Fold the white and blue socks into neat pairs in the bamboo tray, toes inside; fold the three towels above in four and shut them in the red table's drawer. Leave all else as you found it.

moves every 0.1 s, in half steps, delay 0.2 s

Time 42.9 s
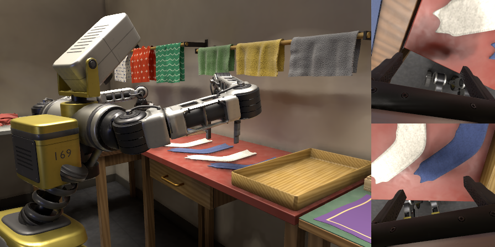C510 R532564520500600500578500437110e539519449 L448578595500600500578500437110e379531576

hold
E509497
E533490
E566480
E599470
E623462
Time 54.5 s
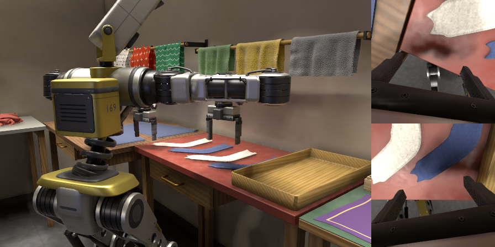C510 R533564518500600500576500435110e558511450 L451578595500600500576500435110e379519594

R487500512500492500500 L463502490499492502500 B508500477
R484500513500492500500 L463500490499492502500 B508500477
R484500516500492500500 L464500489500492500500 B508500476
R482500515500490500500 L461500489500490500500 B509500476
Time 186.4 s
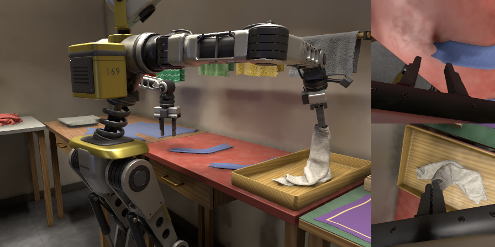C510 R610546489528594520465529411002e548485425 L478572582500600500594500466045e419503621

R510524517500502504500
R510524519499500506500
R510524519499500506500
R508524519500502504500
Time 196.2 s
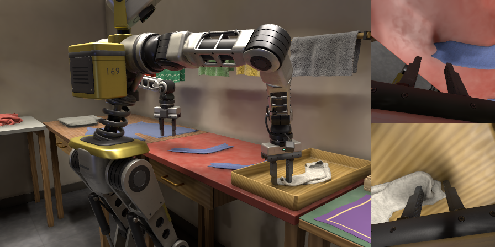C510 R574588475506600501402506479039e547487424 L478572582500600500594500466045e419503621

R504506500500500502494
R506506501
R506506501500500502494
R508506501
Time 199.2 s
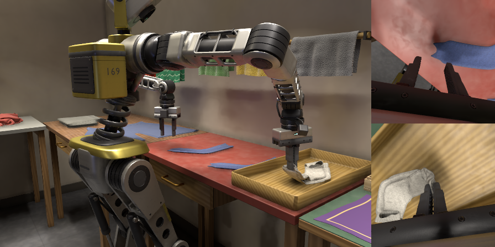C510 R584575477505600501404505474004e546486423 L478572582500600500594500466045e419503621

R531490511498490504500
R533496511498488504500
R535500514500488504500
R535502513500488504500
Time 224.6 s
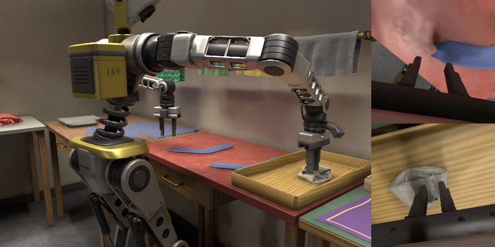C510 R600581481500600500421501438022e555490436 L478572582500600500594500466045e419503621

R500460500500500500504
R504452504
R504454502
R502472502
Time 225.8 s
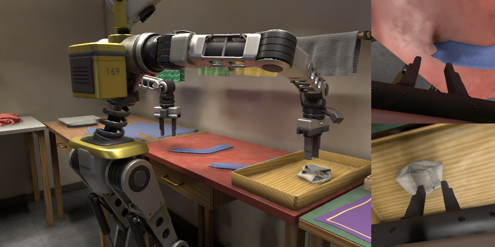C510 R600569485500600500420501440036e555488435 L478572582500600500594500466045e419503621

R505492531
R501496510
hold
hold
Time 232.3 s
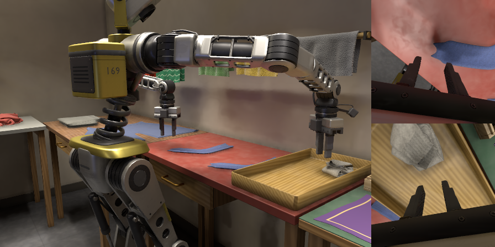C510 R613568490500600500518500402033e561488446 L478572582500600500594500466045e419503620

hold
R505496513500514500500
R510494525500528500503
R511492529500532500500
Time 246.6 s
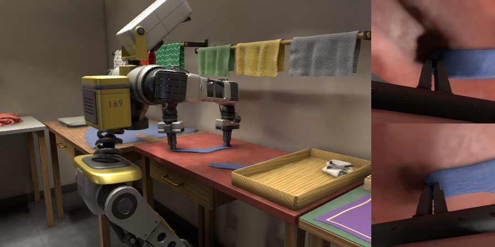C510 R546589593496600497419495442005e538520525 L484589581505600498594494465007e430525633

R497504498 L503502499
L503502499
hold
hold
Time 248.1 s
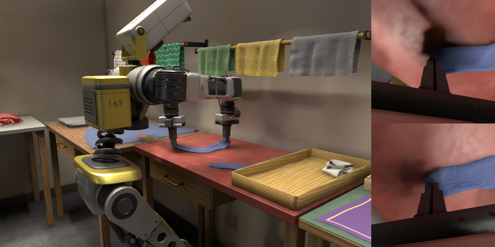C510 R546580592496600497419495442002e541515522 L485580580505600498594495465002e432521633

R512452475 L510452474
R507470483 L507472483500500500500
R501488494 L503490495
hold
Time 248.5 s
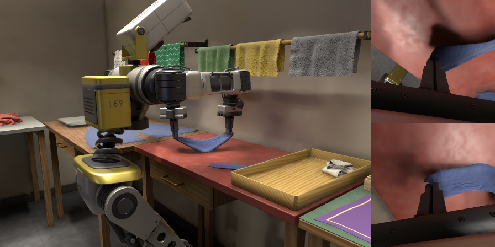C510 R548571587496600498419495442002e547509517 L487571575505600498594495465002e440517633

hold
hold
hold
hold
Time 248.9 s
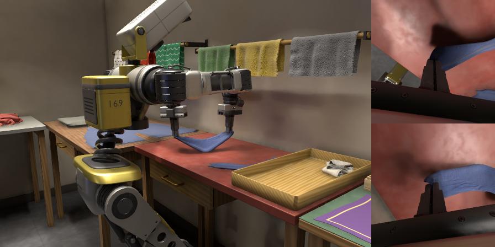C510 R548571587496600497419495442002e547509517 L487571575505600498594495465002e440517633

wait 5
R513494485502500497500 L513494482501500503500
R526490467504500493500 L524488466
R532486456507500492500 L531486458502500504500
R529486457507500492500 L530486460502500504500
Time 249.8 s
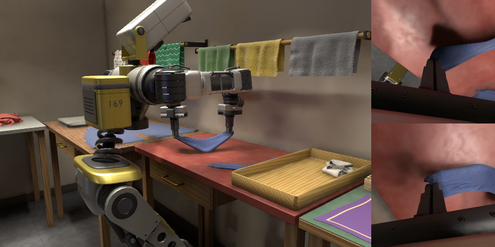C510 R550570585498600498419497442002e550508512 L489570573504600498594496465002e446517631

R528486459506500490500e529478450 L530488460502500504500
R530488460505500491500e524478449 L531488458500500504500
R534492453503500495500 L534492453
R539498448 L539498448500500500500
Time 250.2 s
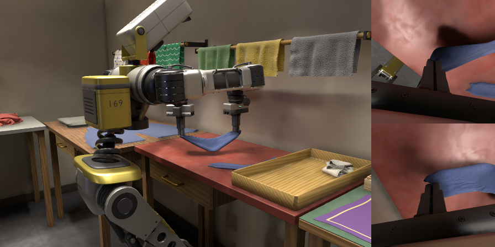C510 R556567576504600503419505442002e557504501 L495567564501600500594499465002e461516625

R541500445 L541500445
R541500445 L541500445
R540500447 L541500445
R540500447 L540500447
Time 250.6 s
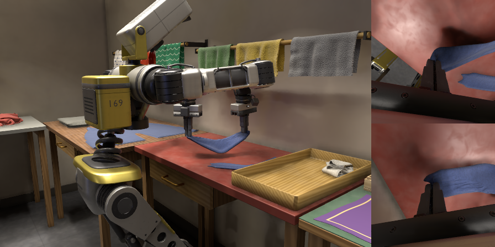C510 R565566565506600504419507442002e561503489 L504566553500600500594500465002e474516616

R541500445 L540500447
R541500445 L541500445
R541500445 L541500445
R541500445 L541500445
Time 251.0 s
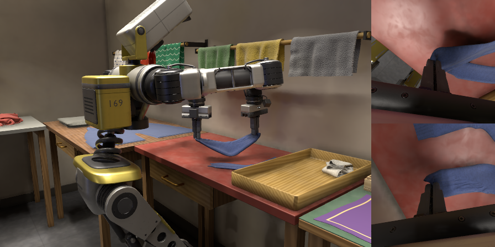C510 R573566553505600504419507442002e563503478 L512566541500600500594500465002e485516605

R541500445 L540500447
R543500446 L540500447
R540500447 L541500445
R539502448 L537500447
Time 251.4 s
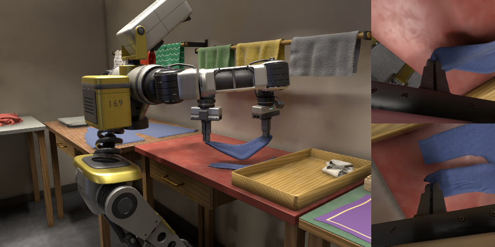C510 R582566541505600504419507442002e564504468 L521566529500600500594500465002e492515593

R525506461 L524504463
R510508478 L510508478
R503510488 L504510486
R503512488 L501512487
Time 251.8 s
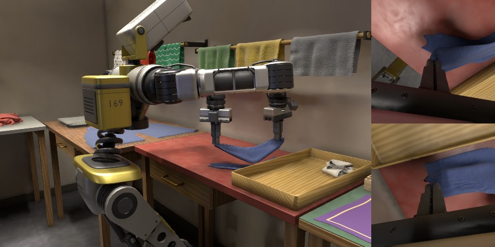C510 R588567532505600504419507442002e564505461 L527567520500600500594500465002e496515585

R501512487 L504512486
R503512488 L503512488
R503514495 L500514496
R501518503e500498504 L499518502
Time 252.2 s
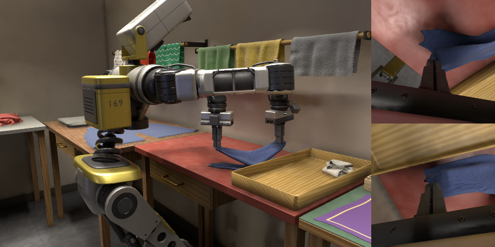C510 R589569529505600504419507442002e563506459 L528569517500600500594500465002e497517582

R499520506 L499520506
R499518506 L499520506
R499520506 L499518506
R499520506 L499520506
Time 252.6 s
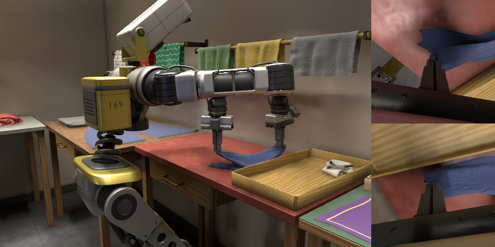C510 R589573529505600504419507442002e564506460 L528573517500600500594500465002e496519583

R500512504
L499504502
hold
hold
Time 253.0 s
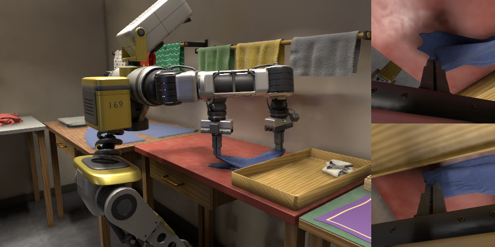C510 R589576530505600504419507442002e564507461 L528576518500600500594500465002e496520583

R500506500499500502500 L501506503
R499512502498500503500 L501512503
R501516503497500505500 L502516504
R501516503495500504500 L501516503
R501516503495500504500 L500516504
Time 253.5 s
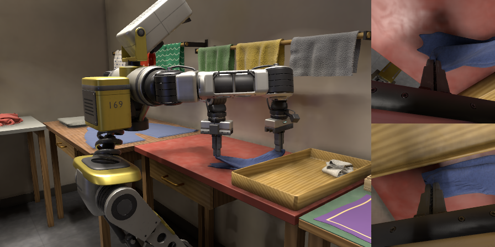C510 R589578531504600503419505442002e564508462 L528578519500600500594500465002e496521584

R501516503497500505500 L500516504
R500516504 L500516507
R498514508 L498516511
R499514509 L497514512
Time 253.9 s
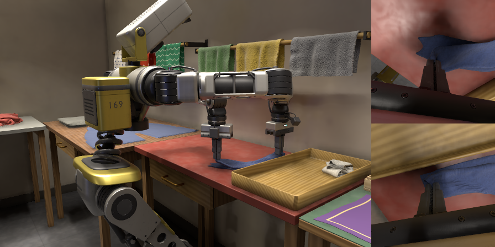C510 R589582531500600500418500442002e564510466 L528582520500600500594500465002e495523584

R499514509 L497514510
R499516509 L497516510
R498514508 L498516511
R499508506
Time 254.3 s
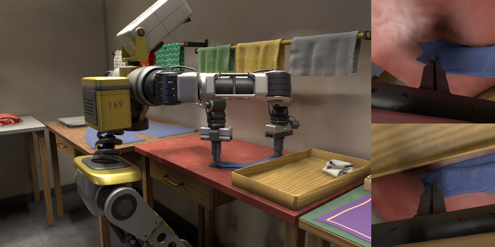C510 R589585533500600500419500442002e564512468 L527585522500600500594500465002e494524586

hold
R500500500 L500500500
hold
R500500500500500500510 L500500500500500500510
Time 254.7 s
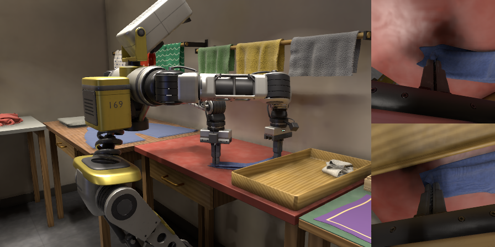C510 R588586534500600500419500442002e564512469 L527586523500600500594500465002e494525587

R503500502500500500509 L496500500500500500509
R507500504500500500511 L492500502500500500510
R508500507 L491500504
R509500508 L490500506
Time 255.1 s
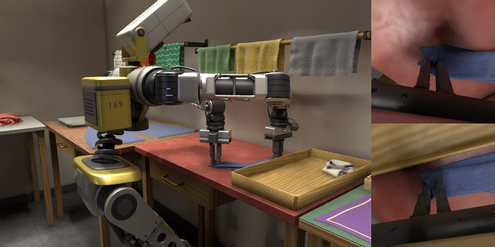C510 R589586534500600500419500442013e564513469 L526587523500600500594500465023e494525588

R509500508 L488500505
R510500506 L485500505
R510500506 L485500505
R511500509 L485500505
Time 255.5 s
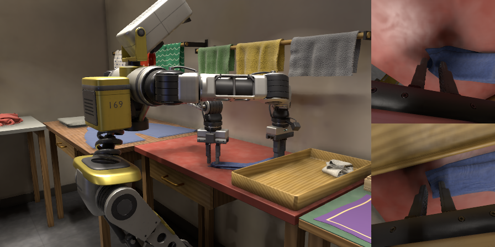C510 R591586536500600500419500442022e564513471 L524586524500600500594500465022e493525589

R511500509 L484500507
R509498508500498500504 L485496505502500501504
R505484503 L491480504
R498468499500500500504 L496464500499500502503
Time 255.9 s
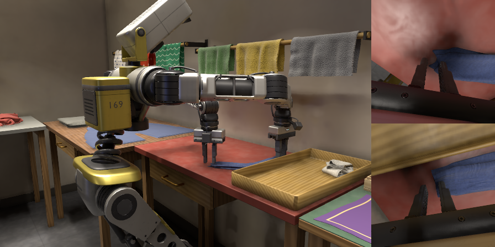C510 R593586538500600500419500442026e564513474 L521586526500600500594500465027e492525592

R497458498 L500454500
R497460498 L500456500500500500500
R499476497 L500472500
hold
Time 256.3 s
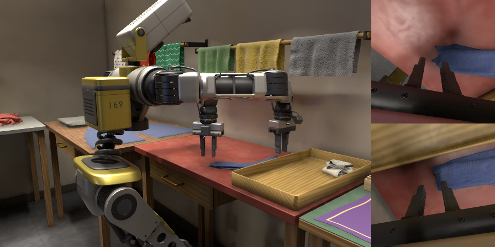C510 R593579537500600500419500442030e564511473 L520579526500600500594500465030e492522592

R500500500
hold
R496500500 L500500504500498500500
R487498495500502500500 L494498531500486500500
R475496491500502500503 L486496561500472500503
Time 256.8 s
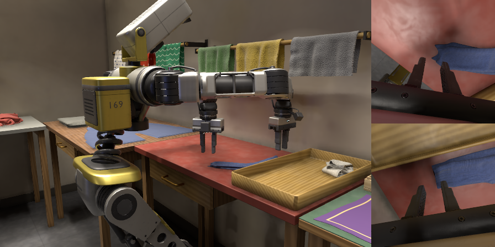C510 R593577537500600500419500442030e564509472 L520576526500600500594500465030e492520593

R468494488500504500500 L484496576500466500500
R468494488 L483496578500466500500
R468494488500504500500 L483496578500466500500
R468494488500504500503 L483496578500466500500
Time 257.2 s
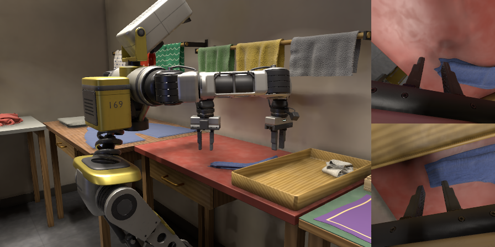C510 R587576535500600500418500443033e564508467 L517576538500600500599500484033e485519605

R468494488 L484496576500466500500
R468494488499502502500 L484496576502466501500
R468494488499504502500 L484496576501466503500
R469494489500504500503e498486487 L484494576499466502503
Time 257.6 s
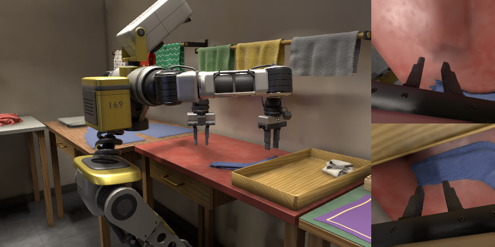C510 R581575533500600500416500445036e564507463 L514575555501600500600499510033e473519617

R468494491500504500500e498488487 L483494578500466500500
R467494490 L483496578502466501500
R468494488500504500500 L486496577502466501500
R464494491 L485496574500468500500
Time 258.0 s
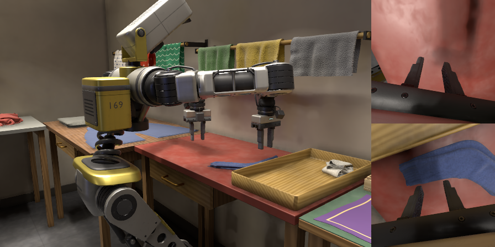C510 R574574531500600500415500448039e564505460 L510574571500600500594500535036e460518626

R447496509500502500500 L491498560500470500500
R427498530499502502503 L498500543500472500500
R419502541499502502500 L504500537500476500500
R416502542500504500500 L504500537500476500500
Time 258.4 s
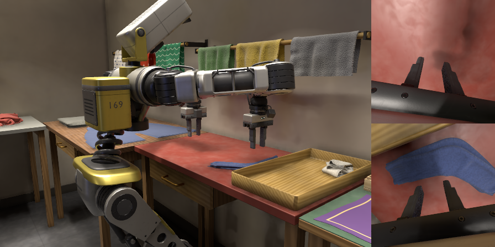C510 R564573531500600500414500449039e564505461 L508573585500600499583500556036e450517630

R416500542 L502500536502476501500
R416498542500502500500e498494564 L503500534502476501503
R417500540499502502500e495490564 L503500534500474500500
R417500540500502500503 L502500536500474500500
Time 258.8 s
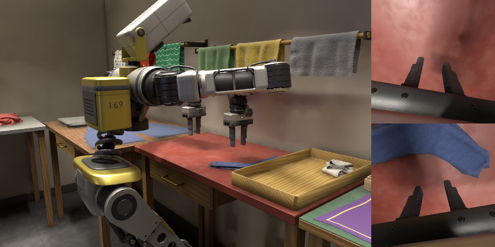C510 R548573539500600500413500451042e564505470 L508573592500600500573500568036e447517631

R417500540500502500500 L502500536500476500500
R416498542502502501500 L502498536501476498500
R417500540501504503500 L502500536501476498500
R417500540 L503502534500474500500
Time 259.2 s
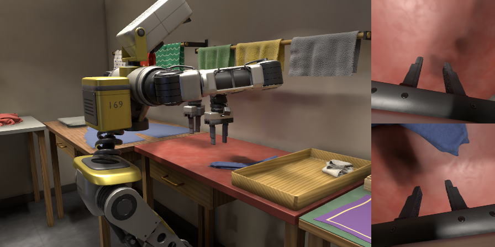C510 R530573547501600500412500452045e562503485 L509573600500600500559501580039e444517632

R416500542500502500500 L505502535500474500500
R416500542500502500503 L502500536500476500500
R417500540500502500500 L502498536500476500500
R417500540502502501500 L503500534500476500500
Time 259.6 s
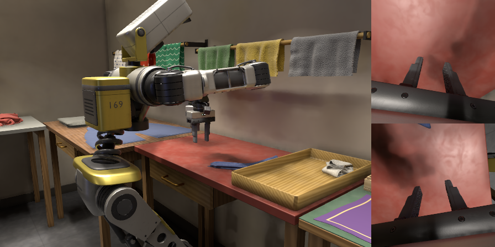C510 R510573557500600500411500454045e554504505 L510573609500600500541500591039e441517632

R417500540502502501500 L503500534500476500500
R423500539500504500500 L503500534500476500500
R452500523500502500500 L501500522
R483500509 L500500507502494501500
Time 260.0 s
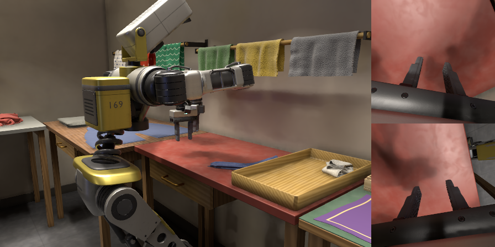C510 R492573566500600500410500456048e543505520 L511573616500600499524501597039e440517633

hold
hold
hold
B499500494
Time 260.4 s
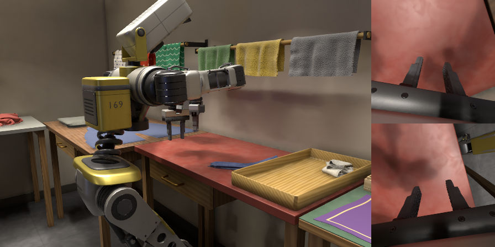C510 R488573568500600500410500457048e542506522 L511573618500600500519500598039e440517633

B497500484
B495500472
R501500498 L501500498 B494500460
L503500499 B493500450
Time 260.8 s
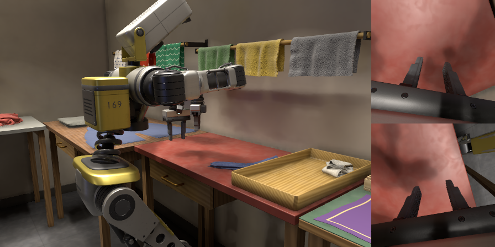C510 R490573565500600500408500460048e542506517 L515573614500600500524500597039e445517632

L503500499500502500500 B491501441
B489501434
B488501428
B488501424
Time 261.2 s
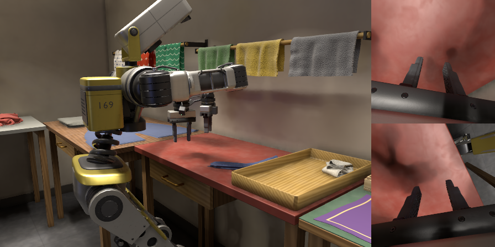C510 R496573556500600500403500477048e539506499 L529573600500600500540500591039e463517629

L501500498 B488501421
R500500500500502500500 B488501420
B488501422
B488501425
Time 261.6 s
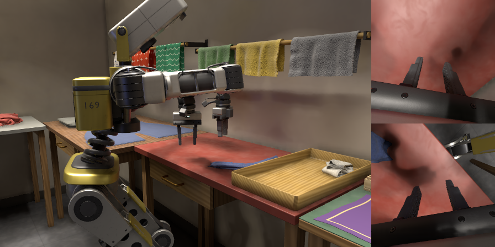C510 R501573540500600500400500500048e530506475 L543573575500600500561500580039e487517619

R500500500 B489500430
B490500436
B492500445
L500500502 B493501454
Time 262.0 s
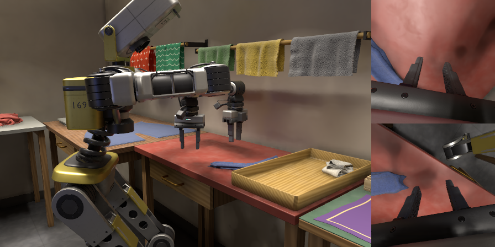C510 R503573527500600500402500519048e520506460 L551573554500600500574500567039e501517609

B495501465
L500500502 B496500476
R500500502500498500500 L500500502 B498500487
L499500502 B500500496
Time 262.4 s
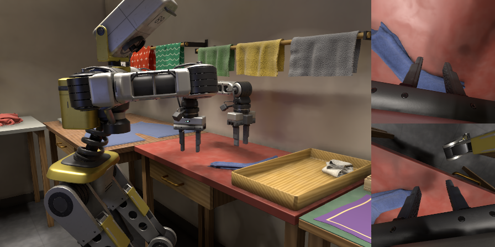C510 R503573518500600500405500532048e509506447 L554573539500600500583500556039e514517598

B503500500
B505500500
R500500500
hold
